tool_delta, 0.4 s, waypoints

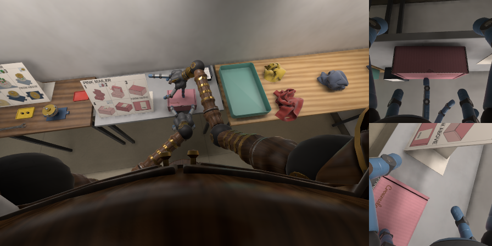R -123 853 599, -70 72 1, 6 4 100, 134, tips 0 -77 179, 146 0 158, 0 77 179, -146 0 157. L -10 948 422, -5 75 65, -67 46 -58, 185, tips 0 102 179, 102 0 179, 0 -103 179, -102 0 179. Base. Camera 1043, 0 93 37, 100 0 0

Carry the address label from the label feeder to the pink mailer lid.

R520509439487490492464t500519500i500500500m500480500r500500500 L481483476499506482490t500496500i492500500m500506500r506500500 B500500500
